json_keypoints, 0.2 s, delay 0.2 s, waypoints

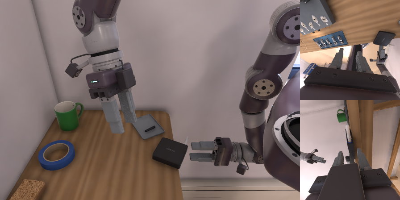R 328 6 17, 73 68 -4, -2 -3 -100, 44. L 381 267 267, -35 3 -93, 26 -96 -13, 41. Camera 101 486 553, 57 -61 -54, -72 -69 3
{"right": {"points": [240.1, -75.1, 21.5, 328.7, 7.4, 49.0, 327.6, 5.3, -14.5]}, "left": {"points": [423.2, 263.9, 378.8, 388.4, 238.5, 262.8, 372.7, 296.4, 270.6]}}

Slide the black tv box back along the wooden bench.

{"right": {"points": [246.1, -71.4, 95.3, 335.1, 15.1, 97.8, 324.8, 4.1, 36.0]}, "left": {"points": [423.8, 264.0, 378.5, 389.1, 238.5, 262.5, 373.4, 296.4, 270.2]}}
